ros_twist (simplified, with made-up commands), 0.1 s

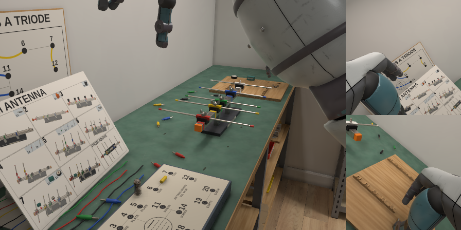R 536 -648 90, 4 1 -100, 97 22 4, 26, tips 22 26 153, 22 90 155, 9 55 93. L 625 547 452, 42 -7 -91, -89 16 -42, 119, tips 21 14 152, 30 -130 154, 6 -130 154. Base. Camera 286 1056 498, 42 -83 -37, -89 -45 0

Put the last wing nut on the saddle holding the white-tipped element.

right_twist: {linear: {x: -0.011, y: -0.048, z: -0.025}, angular: {x: -0.01, y: 0.00, z: 0.03}}
right_gripper: {position: 0.026}
right_thumb: {thumb_x: 0.000, thumb_y: 0.000, thumb_z: 0.000}
right_index: {index_x: 0.000, index_y: 0.000, index_z: 0.000}
right_middle: {middle_x: 0.000, middle_y: 0.000, middle_z: 0.000}
left_twist: {linear: {x: 0.000, y: 0.000, z: 0.000}, angular: {x: 0.00, y: 0.00, z: 0.00}}
left_gripper: {position: 0.119}
left_thumb: {thumb_x: 0.000, thumb_y: 0.000, thumb_z: 0.000}
left_index: {index_x: 0.000, index_y: 0.000, index_z: 0.000}
left_middle: {middle_x: 0.000, middle_y: 0.000, middle_z: 0.000}
cmd_vel: {linear: {x: 0.000, y: 0.000}, angular: {z: 0.00}}
